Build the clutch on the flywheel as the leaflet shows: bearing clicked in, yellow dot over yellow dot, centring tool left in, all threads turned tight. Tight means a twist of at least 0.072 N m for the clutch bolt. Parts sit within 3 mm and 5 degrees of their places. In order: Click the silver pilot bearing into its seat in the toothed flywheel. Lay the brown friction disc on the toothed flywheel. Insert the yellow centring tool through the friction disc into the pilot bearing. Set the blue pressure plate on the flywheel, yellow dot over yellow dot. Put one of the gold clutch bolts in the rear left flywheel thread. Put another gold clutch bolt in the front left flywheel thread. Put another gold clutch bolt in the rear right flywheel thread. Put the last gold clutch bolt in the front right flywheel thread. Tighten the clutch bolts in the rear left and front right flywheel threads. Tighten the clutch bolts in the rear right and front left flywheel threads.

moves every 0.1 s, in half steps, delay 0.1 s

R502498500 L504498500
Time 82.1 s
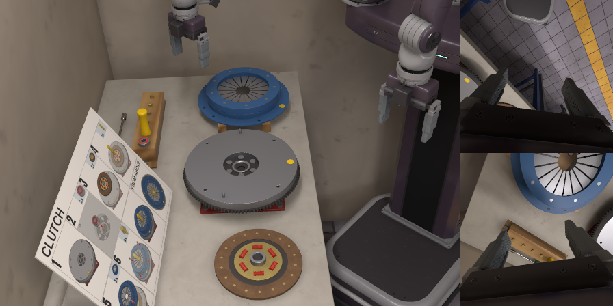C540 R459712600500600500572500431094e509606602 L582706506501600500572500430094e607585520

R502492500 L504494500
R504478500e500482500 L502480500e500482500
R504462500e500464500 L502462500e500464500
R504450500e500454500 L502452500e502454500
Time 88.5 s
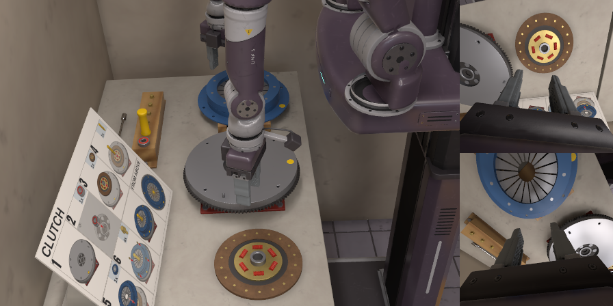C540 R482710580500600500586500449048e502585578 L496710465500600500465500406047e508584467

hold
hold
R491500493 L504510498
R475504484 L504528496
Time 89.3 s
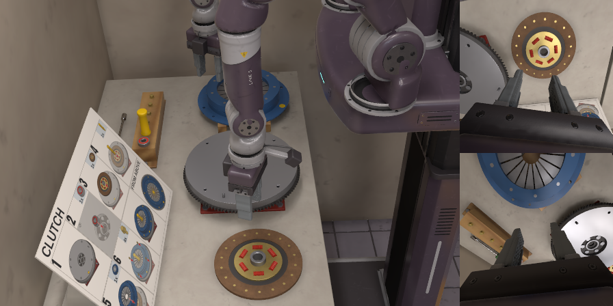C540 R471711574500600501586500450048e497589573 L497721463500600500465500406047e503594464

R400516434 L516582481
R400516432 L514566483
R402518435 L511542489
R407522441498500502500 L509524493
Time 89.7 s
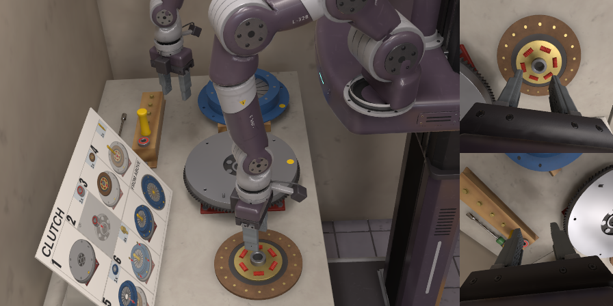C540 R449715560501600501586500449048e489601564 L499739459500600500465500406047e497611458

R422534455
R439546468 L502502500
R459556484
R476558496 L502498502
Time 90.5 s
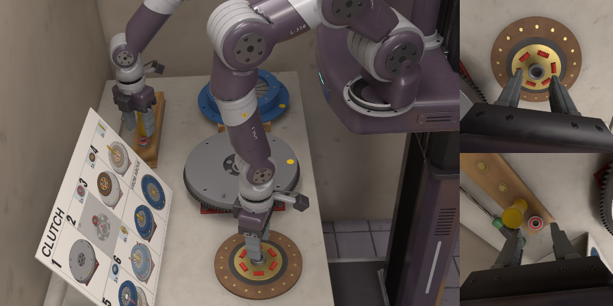C540 R428733549500600500586500449048e481630558 L500742458500600500465500406047e496615457

R502500502
hold
hold
R502504502 L502506500500498500500
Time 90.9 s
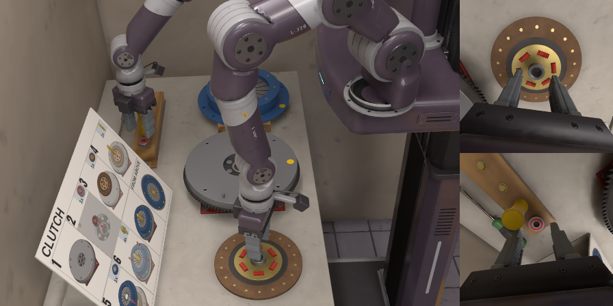C540 R428733550500600500586500449048e481631558 L500742458500600500465500406047e496615457

R504512502 L500514502
R504522502 L500522502
R502526500 L498528502
R502526500 L500528500
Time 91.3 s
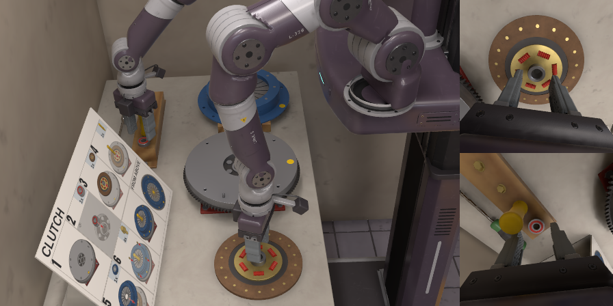C540 R428736550500600500586500449048e480634558 L500745458500600500466500406047e495618456

R502522502 L500524500
R504514502 L502516502
R502506500 L502508502
R502502500
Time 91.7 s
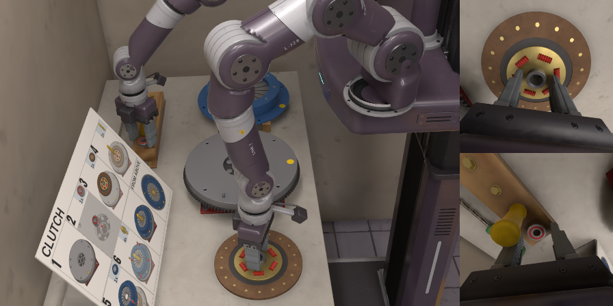C540 R428741550500600500586500449048e480639558 L499751458500600500466500406047e494624456

hold
hold
R502498502500500500460 L500500500500500500460
R502498502500500500460 L500500500500500500460
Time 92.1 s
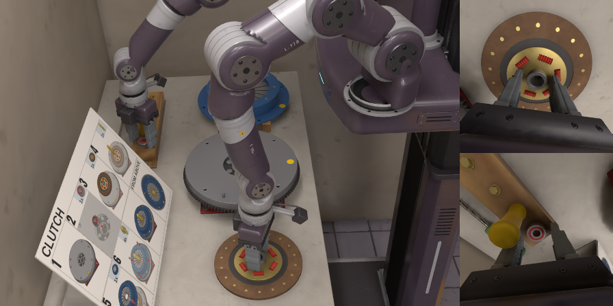C540 R428742550500600500586500449048e480639558 L499751458500600500466500406047e494624456

R502498500500500500460 L502500500500500500465
R502498500500500500490
R502498500500500500490
R502498500498500500490
hold
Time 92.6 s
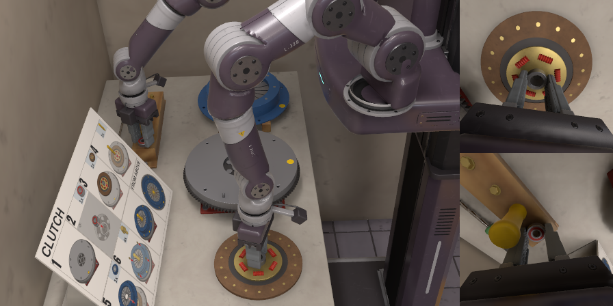C540 R428742550500600500586500449031e480640558 L499751458500600500466500406032e494624456

hold
hold
hold
R502492502 L502490500
R506482501 L502480500
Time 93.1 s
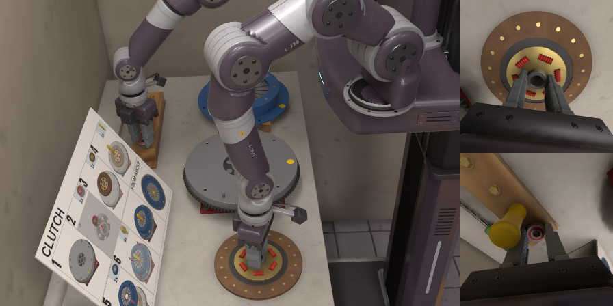C540 R428742550500600499586499449031e480640558 L499751458500600500466500406032e494624456

R521470494 L500462500
R539464486 L504446502
R567460474 L504430500
R594464464 L504424498
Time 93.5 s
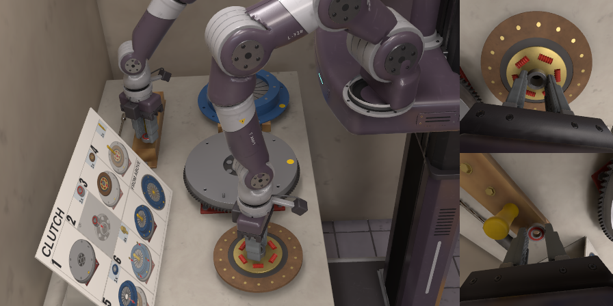C540 R435735546500600499586500449031e482626556 L500741458500600500466500406032e497614456

R611476456 L502430496
R619488451 L502440496
R623498449500500498500 L500456498
R623504449 L500470500
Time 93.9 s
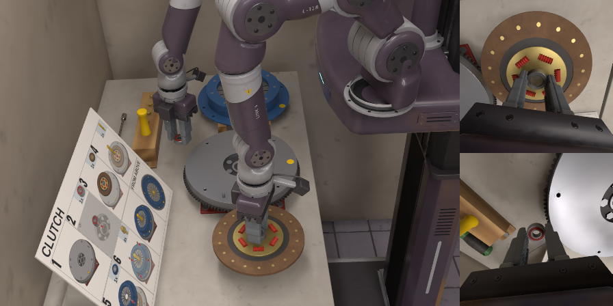C540 R456731536499600500586500449031e488614549 L500729457500600500466501406032e500603457

R621506451500500498500
R615506454 L502492500
R598506461
R579506471 L502492502
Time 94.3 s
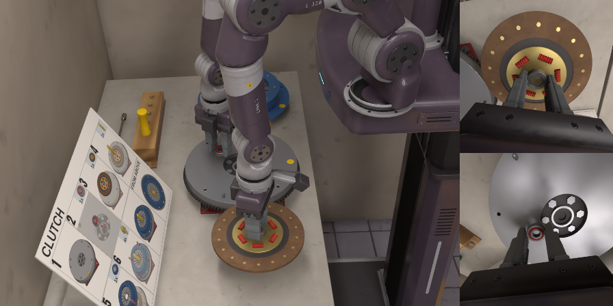C540 R481733525500600500586500449031e497609537 L500728457501600500466501406032e502600457

R552506483
R527504490
R512502497500500500500
hold
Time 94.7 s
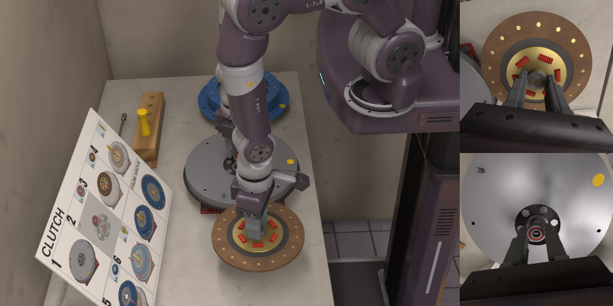C540 R490734521500600500586500449031e503608530 L500727457500600500466501406032e502600457

hold
hold
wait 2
L502494504
hold
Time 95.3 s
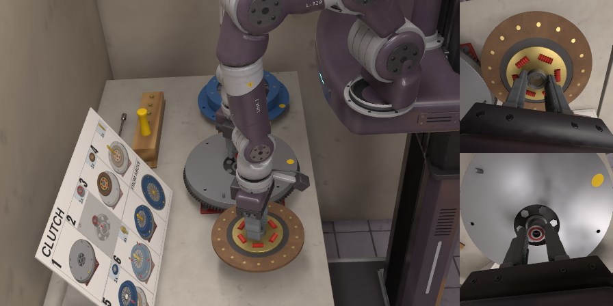C540 R490734521500600500586500449031e503608530 L500727457500600500466501406032e502600457

hold
hold
R502508500
R502518500
R504518500
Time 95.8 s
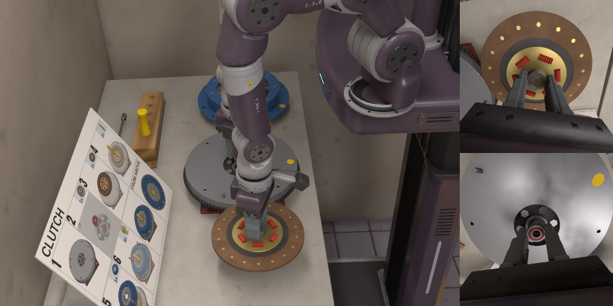C540 R490735521500600500586500449031e503609530 L500727457500600500466501406032e502600458

R502514500
R502512502
R502510502
R502506502
